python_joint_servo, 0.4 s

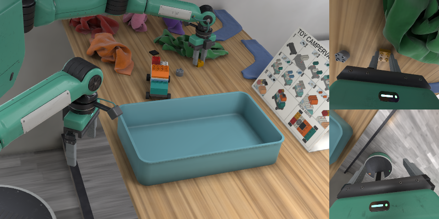R joints 104 48 -88 115 -76 97 -113, 505 -204 226, 0 0 -100, 0 -100 0, 110. L joints 82 59 -90 39 -86 82 -58, 628 732 21, 0 -1 -100, 61 79 -1, 30. Torso joints 575. Base. Camera 891 -1080 1025, -17 80 -57, 96 27 10
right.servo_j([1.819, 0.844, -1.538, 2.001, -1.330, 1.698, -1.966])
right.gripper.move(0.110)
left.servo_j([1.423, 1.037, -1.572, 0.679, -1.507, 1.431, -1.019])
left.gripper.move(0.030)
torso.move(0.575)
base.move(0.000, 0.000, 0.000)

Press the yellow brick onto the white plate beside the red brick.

right.servo_j([1.819, 0.845, -1.538, 2.002, -1.330, 1.698, -1.967])
left.servo_j([1.500, 1.060, -1.569, 0.716, -1.538, 1.504, -1.001])
left.gripper.move(0.000)
